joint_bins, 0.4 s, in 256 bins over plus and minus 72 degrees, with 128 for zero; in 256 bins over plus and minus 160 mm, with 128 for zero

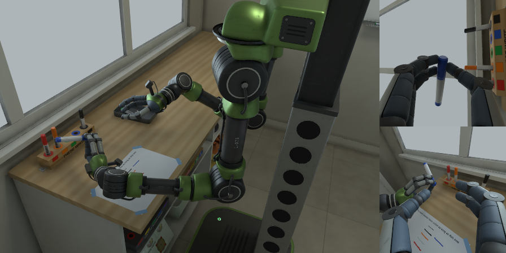R joints -31 -3 126 54 -62 56, 491 131 980, 78 58 -25, 60 -80 0, 44, tips 0 -31 145, 12 30 147, -12 30 147. L joints 28 -8 105 64 -59 -87, 572 248 909, 73 -58 35, 46 4 -89, 9, tips 0 12 143, 12 -14 147, -12 -14 147. Torso joints 518. Base. Camera -69 916 1583, 30 -76 -57, -92 -39 4

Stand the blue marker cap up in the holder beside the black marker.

134 125 131 132 124 125 89 128 128 128 128 128 128 128 128 128 107 134 123 133 135 201 0 128 128 128 128 128 128 128 128 128 128 128 128 128
